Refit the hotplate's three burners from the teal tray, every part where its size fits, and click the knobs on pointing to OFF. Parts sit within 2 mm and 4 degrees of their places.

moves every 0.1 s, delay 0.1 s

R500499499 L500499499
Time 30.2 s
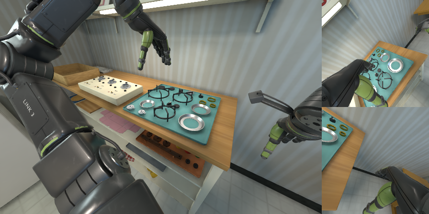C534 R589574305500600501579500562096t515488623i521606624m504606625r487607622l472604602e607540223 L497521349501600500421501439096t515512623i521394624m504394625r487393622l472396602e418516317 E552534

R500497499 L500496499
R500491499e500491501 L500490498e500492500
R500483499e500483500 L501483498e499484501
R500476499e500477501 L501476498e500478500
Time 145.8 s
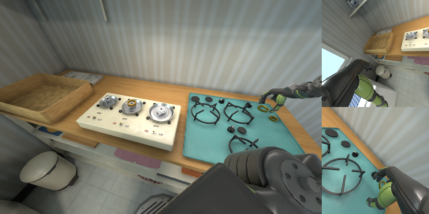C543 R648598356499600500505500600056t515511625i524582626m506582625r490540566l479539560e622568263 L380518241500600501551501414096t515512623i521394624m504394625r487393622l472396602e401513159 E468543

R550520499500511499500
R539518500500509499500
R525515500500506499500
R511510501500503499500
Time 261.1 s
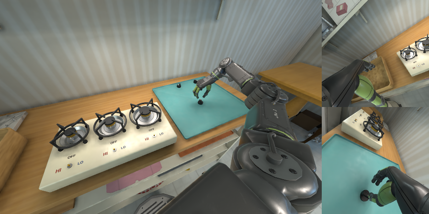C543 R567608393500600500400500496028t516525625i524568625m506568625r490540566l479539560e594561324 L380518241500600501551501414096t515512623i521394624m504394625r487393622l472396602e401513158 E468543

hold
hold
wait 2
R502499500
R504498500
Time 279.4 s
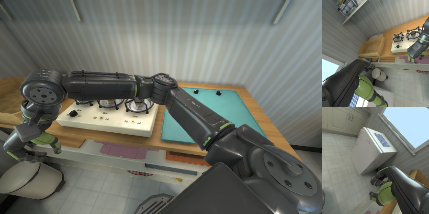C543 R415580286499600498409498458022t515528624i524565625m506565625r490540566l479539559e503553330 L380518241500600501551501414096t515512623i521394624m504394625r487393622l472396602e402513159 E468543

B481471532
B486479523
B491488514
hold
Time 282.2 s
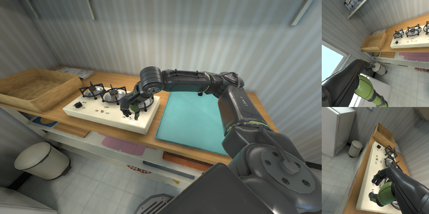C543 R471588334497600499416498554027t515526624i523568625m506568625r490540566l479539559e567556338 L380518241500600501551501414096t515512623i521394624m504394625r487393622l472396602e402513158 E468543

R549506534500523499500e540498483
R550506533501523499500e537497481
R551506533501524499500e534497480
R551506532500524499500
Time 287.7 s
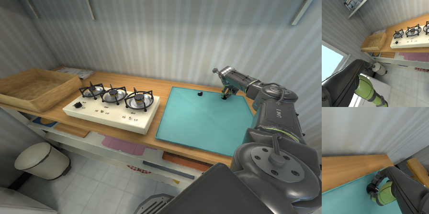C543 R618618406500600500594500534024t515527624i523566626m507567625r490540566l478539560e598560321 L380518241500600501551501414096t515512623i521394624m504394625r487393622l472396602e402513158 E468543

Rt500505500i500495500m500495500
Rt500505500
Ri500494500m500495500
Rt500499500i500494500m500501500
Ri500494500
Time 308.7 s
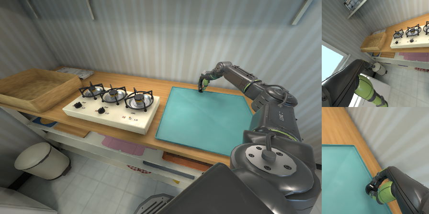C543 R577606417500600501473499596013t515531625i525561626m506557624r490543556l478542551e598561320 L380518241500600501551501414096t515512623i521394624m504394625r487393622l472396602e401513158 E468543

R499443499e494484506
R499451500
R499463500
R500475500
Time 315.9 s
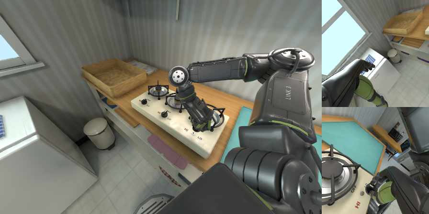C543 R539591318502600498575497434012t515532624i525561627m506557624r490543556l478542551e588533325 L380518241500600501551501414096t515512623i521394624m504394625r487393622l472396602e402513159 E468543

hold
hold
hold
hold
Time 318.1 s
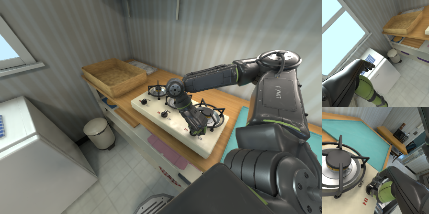C543 R538601321503600501579498439007t515535624i524557626m506557624r490543556l478542551e584534328 L380518241500600501551501414096t515512623i521394624m504394625r487393622l472396602e402513158 E468543

hold
hold
R501500501
hold
hold
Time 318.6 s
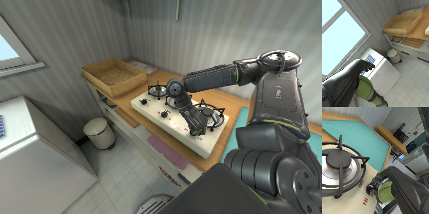C543 R538601321503600501579498439007t514535624i524557626m506557624r490543556l478542551e585535328 L380518241500600501551501414096t515512623i521394624m504394625r487393622l472396602e402513159 E468543

R500500501500503500500t502511496m499494497
R500500501500505500500
Rt503512496i498494498
Rt503514495i498493497m500493496
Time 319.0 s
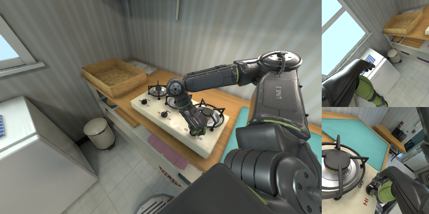C543 R538601321503600501576498435006t515535624i524557626m506557624r490543556l478542551e585535328 L380518241500600501551501414096t515512623i521394624m504394625r487393622l472396602e402513159 E468543

Rt503516494i498492497m500492496
Ri498491497
hold
R501502500
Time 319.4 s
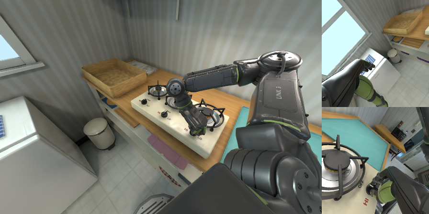C543 R538601321503600501576498435006t515536624i524557626m506557624r490543556l478542551e585535328 L380518241500600501551501414096t515512623i521394624m504394625r487393622l472396602e402513159 E468543

R501505500
R501508501
R501510501
R501511501t502516494i498490496m499494497
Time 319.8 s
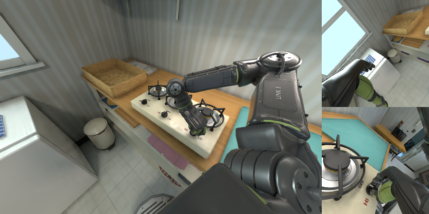C543 R538602321504600502576498436006t515536623i523557626m506556624r490543556l478542551e585535328 L380518241500600501551501414096t515512623i521394624m504394625r487393622l472396602e402513159 E468543

R501512501
hold
R501513502
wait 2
R501512501
R501509501
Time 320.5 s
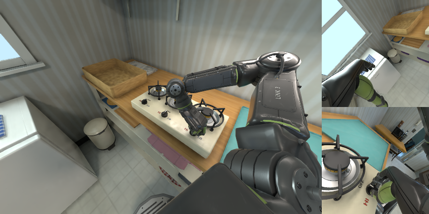C543 R538602322504600502576498436006t515536623i523557625m506556624r490543556l478542551e585536329 L380518241500600501551501414096t515512623i521394624m504394625r487393622l472396602e402513160 E468543

R501506501
R500503501
R500500501
R500497501
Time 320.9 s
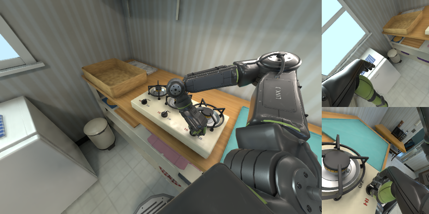C543 R538602321504600502576498435006t515536623i523557625m506556624r490543556l478542551e585535328 L380518241500600501551501414096t515512623i521394624m504394625r487393622l472396602e402513159 E468543

R500495501
hold
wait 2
Rt501508498i499495499m500496499
R500495501t499500500i500499500m500499500
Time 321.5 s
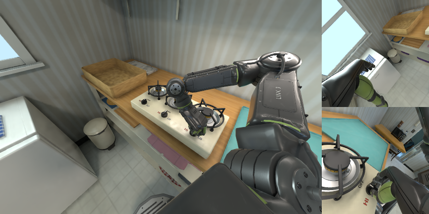C543 R538601321503600501576498435006t515536623i523557626m506557624r490543556l478542551e585535328 L380518241500600501551501414096t515512623i521394624m504394625r487393622l472396602e402513158 E468543

Rt500498500i500502500m500502500
R500496500t500496499i500504499m500504499
R500497500t501489500i500512499m500511499r500499502l500499501
R500497500t501486501i500517499m500516500r501497503l501498505
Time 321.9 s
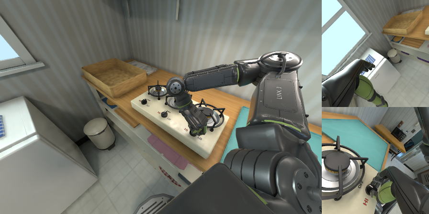C543 R538600321503600501576498435011t514534623i523560626m506559624r490543556l478542551e585535327 L380518241500600501551501414096t515512623i521394624m504394625r487393622l472396602e402513158 E468543

R501490500i500513500m500512501r500499505l500499504
R501481500500502500500i500506500r500499503l501498504
R501470501500509500500r499501505l500499505
R501462503500518500500t500499500i500499500r500499505
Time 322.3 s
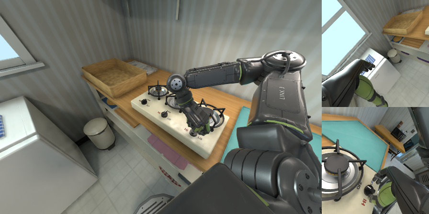C543 R538596321503600501576499435039t515521624i523575625m506574625r490541560l478540555e587534326 L380518241500600501551501414096t515512623i521394624m504394625r487393622l472396602e402513158 E468543

R501458505500524501500r500499505e512491488
R502457507500528500500e512487486
R503458508500530500500e511484485
R503460509500530500500e510483484
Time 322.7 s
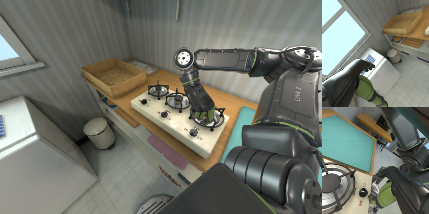C543 R539578323502600500550499413039t515520624i523574625m506574625r490540566l478539559e591530321 L380518241500600501551501414096t515512623i521394624m504394625r487393622l472396602e402513158 E468543

R503464511500530500500e509486485
R503469512500530500500e509493488
R503473514501530500500e510503493
R504479517501531500500e510512497
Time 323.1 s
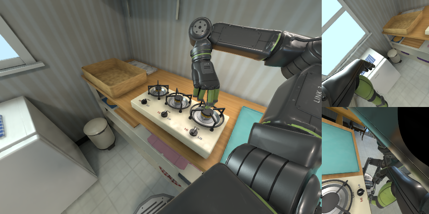C543 R540563327502600499512499401039t515520624i523574625m506574625r490540566l478539559e596524315 L380518241500600501551501414096t515512623i521394624m504394625r487393622l472396602e402513159 E468543

R505487519500531500500e510520500
R505494519500531500500e510525501
R505498519501531500500e511523498
R505500519501531500500e511518495
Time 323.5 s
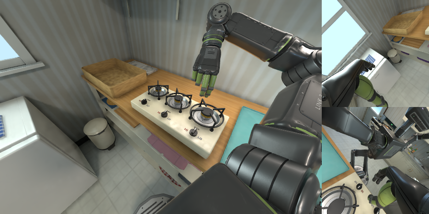C543 R542555335500600499460499408039t515520624i523574625m506574625r490540566l478539559e600532315 L380518241500600501551501414096t515512623i521394624m504394625r487393622l472396602e402513158 E468543

R505501519501531500500e510518495
R505503519501530500500
R504504517501526500500
R503503514501522500500
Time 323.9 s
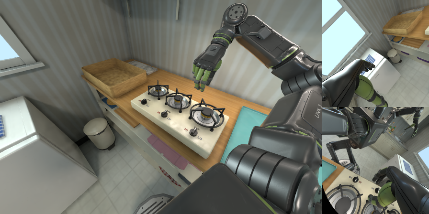C543 R544556343500600499423499436039t515520624i523574625m506574625r490540566l478539559e604540312 L380518241500600501551501414096t515512623i521394624m504394625r487393622l472396602e401513158 E468543

R501502509501515500500
R500501505501508500500
R500501502
R500500500500501500500
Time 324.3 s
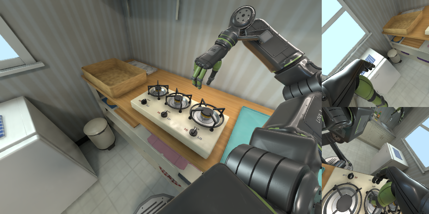C543 R545557348499600500410500457039t515520624i523574625m506574625r490540566l478539559e606544311 L380518241500600501551501414096t515512623i521394624m504394625r487393622l472396602e401513158 E468543

hold
hold
hold
hold
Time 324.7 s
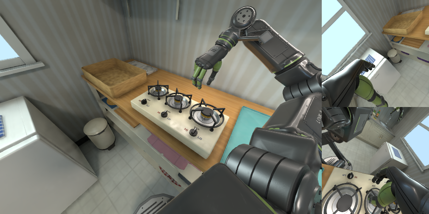C543 R546558348499600500409500458039t515520624i523574625m506574625r490540566l478539559e606544310 L380518241500600501551501414096t515512623i521394624m504394625r487393622l472396602e401513158 E468543

hold
hold
hold
hold
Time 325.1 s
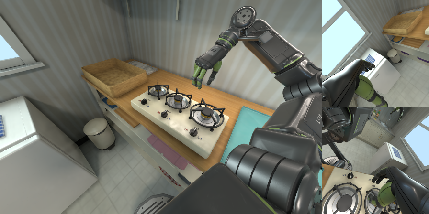C543 R546558348499600500409500458039t515520624i523574625m506574625r490540566l478539559e606544310 L380518241500600501551501414096t515512623i521394624m504394625r487393622l472396602e401513158 E468543

hold
hold
hold
hold
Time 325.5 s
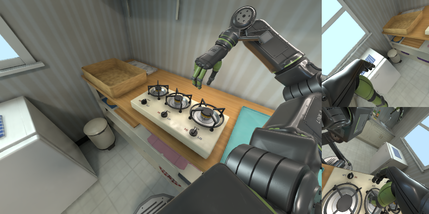C543 R546558348499600500409500458039t515520624i523574625m506574625r490540566l478539559e606544310 L380518241500600501551501414096t515512623i521394624m504394625r487393622l472396602e401513158 E468543

done
